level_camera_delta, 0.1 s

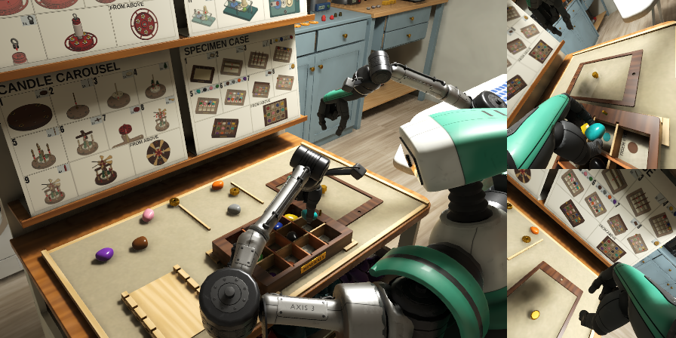R 220 525 1132, -2 100 0, -72 -2 69, 19, tips 15 23 124, 15 71 125, 6 43 74, -9 40 66, -21 39 59. L 140 634 885, 1 100 0, -7 0 -100, 13, tips 15 -27 124, 15 -65 125, 6 -45 63, -10 -43 56, -22 -42 51. Base. Camera 709, 0 50 87, 100 -1 0

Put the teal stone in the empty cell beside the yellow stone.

R500500500500500500501t500500500i500500500m500500500r500500500l500500500 L501515500500500500487t501490498i502510497m500500500r500500500l500500500
